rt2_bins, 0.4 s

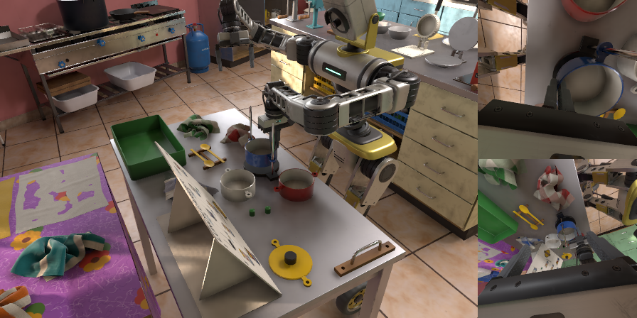R 332 -283 309, 11 41 -91, -97 26 0, 110. L 305 -50 80, -1 0 -100, 100 -3 -1, 5. Base. Camera 904 879 757, -36 -75 -56, -89 46 -4

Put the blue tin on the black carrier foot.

0 128 128 128 128 128 128 0 128 127 118 128 128 128 255 128 128 128
